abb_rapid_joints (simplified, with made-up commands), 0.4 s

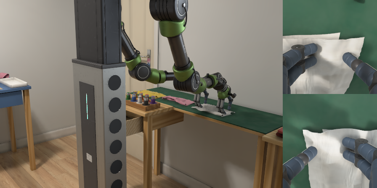R joints -15 23 65 -23 -36 -151, 708 -86 805, 26 0 -97, -97 3 -26, 40, tips 0 -29 146, 12 28 147, -12 28 146. L joints -14 23 65 -22 -36 -152, 712 97 804, 26 0 -97, 97 3 26, 40, tips 0 29 146, 12 -28 146, -12 -28 146. Torso joints 644. Base. Camera -799 -1122 1337, 62 75 -24, 77 -63 0
T_ROB_R: MoveAbsJ [-15.3,22.6,65.2,-23.2,-36.1,-150.7], v10, fine, tool0;
T_ROB_R: g_MoveTo 39.7;
T_ROB_R: Set_thumb [0.0,-29.0,145.5];
T_ROB_R: Set_index [11.5,27.6,146.8];
T_ROB_R: Set_middle [-11.5,27.9,146.5];
T_ROB_L: MoveAbsJ [-14.0,22.8,64.8,-21.9,-35.7,-152.1], v10, fine, tool0;
T_ROB_L: g_MoveTo 39.9;
T_ROB_L: Set_thumb [0.0,29.2,145.6];
T_ROB_L: Set_index [11.5,-27.6,146.1];
T_ROB_L: Set_middle [-11.5,-27.9,146.4];
Set_torso [643.8];
Set_base [0.0,0.0,0.0];

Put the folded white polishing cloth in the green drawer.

T_ROB_R: MoveAbsJ [-15.5,21.4,66.7,-23.3,-36.3,-150.5], v20, fine, tool0;
T_ROB_R: g_MoveTo 40.9;
T_ROB_R: Set_thumb [0.0,-29.1,145.5];
T_ROB_R: Set_index [11.5,29.4,146.7];
T_ROB_L: MoveAbsJ [-14.2,21.1,66.7,-22.1,-35.8,-151.9], v20, fine, tool0;
T_ROB_L: g_MoveTo 41.3;
T_ROB_L: Set_thumb [0.0,29.3,145.6];
T_ROB_L: Set_index [11.5,-29.6,148.0];
T_ROB_L: Set_middle [-11.5,-28.2,147.2];
Set_base [0.0,0.1,0.0];
